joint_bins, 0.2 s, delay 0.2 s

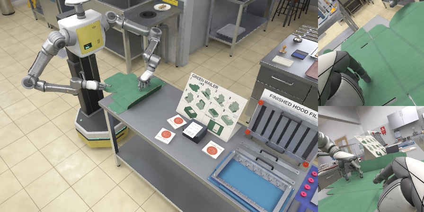R joints -18 48 -39 125 -76 -4 157, 354 -94 33, 20 86 -46, 95 -6 31, 73, tips 9 -10 133, 16 111 135, 7 47 80, -11 43 71. L joints 53 49 -59 105 90 -58 -35, 588 104 17, 1 0 -100, 2 100 0, 50, tips 11 -5 133, 16 -96 135, 6 -47 80, -11 -43 71. Torso joints 744. Base. Camera 1723 -946 1245, -50 54 -68, 73 68 -1

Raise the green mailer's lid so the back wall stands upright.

125 105 134 117 132 149 114 180 128 128 128 128 128 128 128 128 128 128 128 128 128 128 128 128 128 128 128 81 128 128 128 128 129 128 128 128 128 128 128 128 128 128 128 128
